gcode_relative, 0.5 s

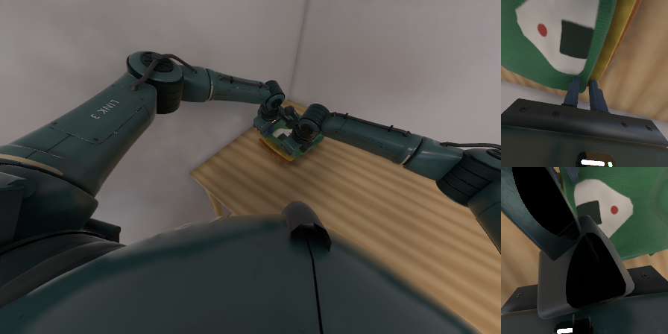R 558 -20 823, 37 15 -92, 77 -60 21, 18. L 628 81 820, 31 4 -95, -78 59 -22, 19. Base. Head 14 53. Camera 100 18 1278, 59 15 -79, 25 -97 0

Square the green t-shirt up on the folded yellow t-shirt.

T1 G91 G1 X4.4 Y-3.5 Z0.8 A-0.2 B-0.4 C-0.1 S8.0
T2 G91 G1 X4.2 Y-3.3 Z0.5 A-0.2 B-0.4 C0.0 S7.3
